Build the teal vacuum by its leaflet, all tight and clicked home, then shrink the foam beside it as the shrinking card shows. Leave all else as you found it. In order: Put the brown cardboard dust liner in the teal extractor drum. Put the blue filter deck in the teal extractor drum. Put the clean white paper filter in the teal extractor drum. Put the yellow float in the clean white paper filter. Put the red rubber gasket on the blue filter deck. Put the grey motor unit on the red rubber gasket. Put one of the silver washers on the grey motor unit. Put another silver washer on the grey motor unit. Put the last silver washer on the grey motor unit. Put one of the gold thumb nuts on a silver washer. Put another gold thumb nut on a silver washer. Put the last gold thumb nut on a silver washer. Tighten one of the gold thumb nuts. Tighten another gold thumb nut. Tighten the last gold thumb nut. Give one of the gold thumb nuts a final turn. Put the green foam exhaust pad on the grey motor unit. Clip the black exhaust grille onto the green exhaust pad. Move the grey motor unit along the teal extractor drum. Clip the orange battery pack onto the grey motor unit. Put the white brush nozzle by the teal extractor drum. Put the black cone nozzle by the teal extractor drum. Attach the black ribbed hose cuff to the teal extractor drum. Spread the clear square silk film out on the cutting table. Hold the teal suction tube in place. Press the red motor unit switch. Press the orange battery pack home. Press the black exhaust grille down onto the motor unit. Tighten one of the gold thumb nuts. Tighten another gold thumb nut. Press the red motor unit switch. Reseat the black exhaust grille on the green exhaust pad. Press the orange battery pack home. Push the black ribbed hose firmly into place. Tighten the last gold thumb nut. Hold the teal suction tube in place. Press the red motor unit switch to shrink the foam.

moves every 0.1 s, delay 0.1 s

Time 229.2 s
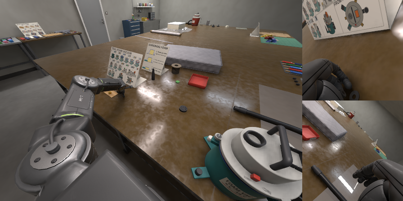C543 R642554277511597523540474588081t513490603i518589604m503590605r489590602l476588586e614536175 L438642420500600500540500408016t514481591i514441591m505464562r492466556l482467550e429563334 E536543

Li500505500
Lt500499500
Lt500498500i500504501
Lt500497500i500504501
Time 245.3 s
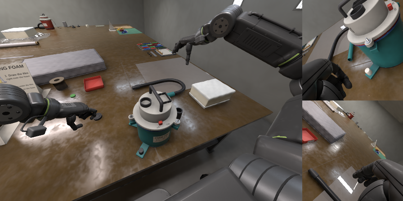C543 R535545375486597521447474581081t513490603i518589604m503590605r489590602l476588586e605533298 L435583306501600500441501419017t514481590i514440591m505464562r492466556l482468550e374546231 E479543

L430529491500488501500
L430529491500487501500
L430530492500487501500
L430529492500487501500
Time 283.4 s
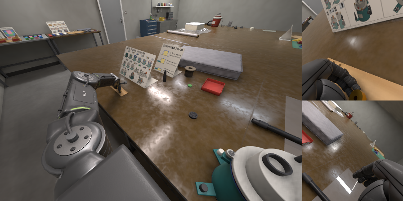C543 R648536256514597522552474581081t513490603i518589604m503590605r489590602l476588586e605529163 L431636426500600500527500404018t513476604i520446605m506446605r492466553l483467548e428560336 E545543

Lr500500498l500500498
Lr500500498l500500498
hold
L500498499r500500498l500500498
L500492499
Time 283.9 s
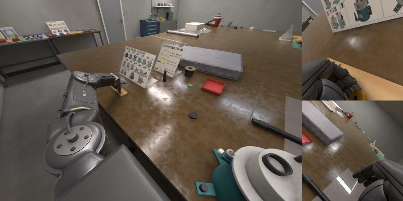C543 R648536256514597522552474581081t513490603i518589604m503590605r489590602l476588586e605529163 L431636426500600500527500404017t513476604i520446605m504447605r492467551l482467545e428560336 E545543

L500485499
L500477498t502475490r500499498l500499499
L500473498
L500478498
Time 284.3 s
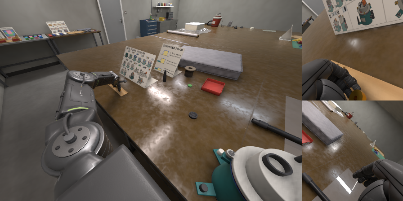C543 R648536256514597522552474581081t513490603i518589604m503590605r489590602l476588586e605529163 L431631426500600500527500404017t513476604i520446605m504447605r492466549l482466544e426558335 E545543

hold
hold
R500500499
hold
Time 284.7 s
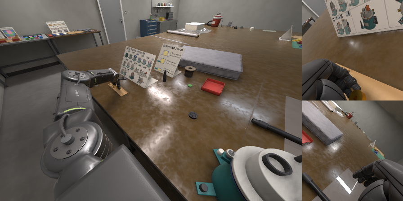C543 R648536256514597522552474581081t513490603i518589604m503590605r489590602l476588586e605529163 L431627426500600500527500404017t513476604i520446605m504447605r492466548l482466544e424557334 E545543

hold
L522491489500507500500
L545483480500515500500
L561476473500522500500
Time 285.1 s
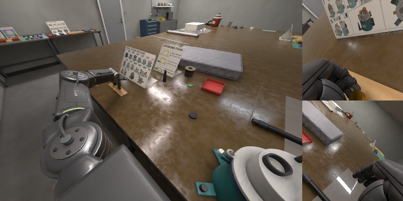C543 R648536256514597522552474581081t513490603i518589604m503590605r489590602l476588586e605529162 L437625424500600500520500402017t513476604i520446605m504447605r492466548l482466544e421556332 E545543

L566474470500524500500
L567473469500525499500
L568474470500525499500
L568474470499525499500
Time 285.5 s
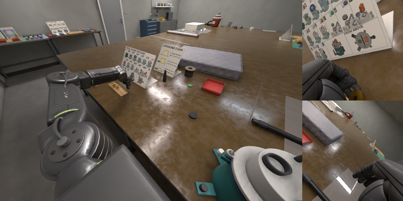C543 R648536256514597522552474581081t513490603i518589604m503590605r489590602l476588586e605529163 L457618415500600501495501400017t513476604i520446605m504447605r492466548l482466544e417555329 E545543

L568474469499524500500
L567474467499525500500
L566474465500525499500
L562475460500525499500
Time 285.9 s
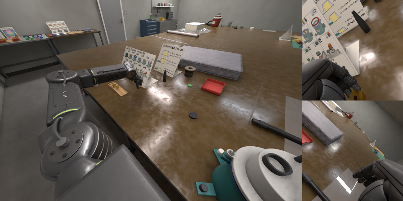C543 R648536256514597522552474581081t513490603i518589604m503590605r489590602l476588586e605529163 L479609405499600500467500406017t513476604i520446605m504447605r492466548l482466544e418554330 E545543

L559475455499525499500
L556475452499525500500
L555475450499525500500
L555474449499525500500e517490510
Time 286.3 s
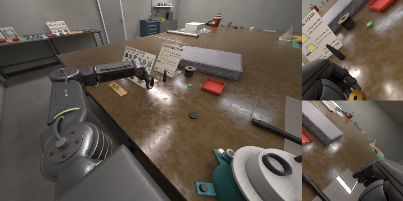C543 R648536256514597522552474581081t513490603i518589604m503590605r489590602l476588586e605529163 L500601391500600501441500419017t513476604i520446605m504447605r492466548l482466544e421553332 E545543

L555474449499525500500t501475490r500499499l500499499e521488512
L555474449499525499500e523486513
L554475449500525499500e528486514
L551475447500525500500e531485514
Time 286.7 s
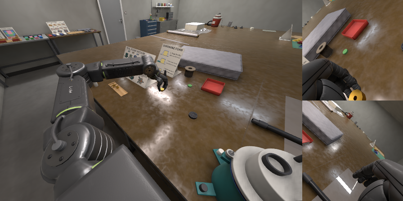C543 R648536256514597522552474581081t513490603i518589604m503590605r489590602l476588586e605529163 L518592374500600500421500439017t511476604i520446605m504447605r492465547l482465543e427550336 E545543

L548476444499525500500e532485513
L544476440499524500500e530484511
L541476437499524499500
L539476435499523499500t505476490m501513494r499499500
